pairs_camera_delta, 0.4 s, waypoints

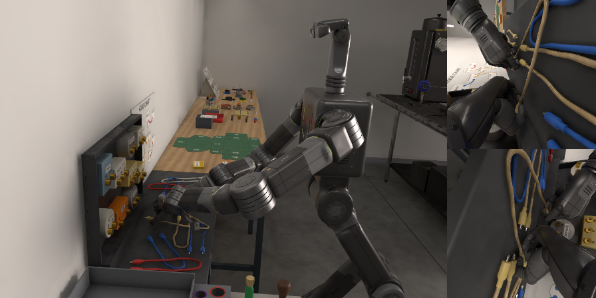R -174 236 1551, -55 48 68, -62 31 -72, 9, tips 17 29 107, 18 64 107, 6 43 74, -10 40 66, -21 39 60. L -247 254 1411, -73 58 36, -24 28 -93, 0, tips 17 -36 106, 19 -53 108, 6 -45 62, -10 -42 56, -22 -42 51. Base. Camera 1513, 4 -95 -29

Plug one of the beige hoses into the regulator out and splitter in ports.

R: position x=+1 y=+6 z=+2 rotation rx=+0.4 ry=+0.4 rz=-0.6 grip=-6 thumb thumb_x=+0 thumb_y=+5 thumb_z=+0 index index_x=+0 index_y=-4 index_z=+1 middle middle_x=+0 middle_y=+1 middle_z=+0 ring ring_x=+0 ring_y=-1 ring_z=+0 little little_x=+0 little_y=+0 little_z=+0 | L: position x=-1 y=+0 z=+0 rotation rx=+0.0 ry=+0.1 rz=+0.0 thumb thumb_x=+2 thumb_y=-7 thumb_z=-3 index index_x=+2 index_y=+7 index_z=-4 middle middle_x=+0 middle_y=+0 middle_z=+0 ring ring_x=+0 ring_y=+0 ring_z=+0 little little_x=+1 little_y=+0 little_z=+0 | base forward=+0 left=+0 turn_left=+0.0
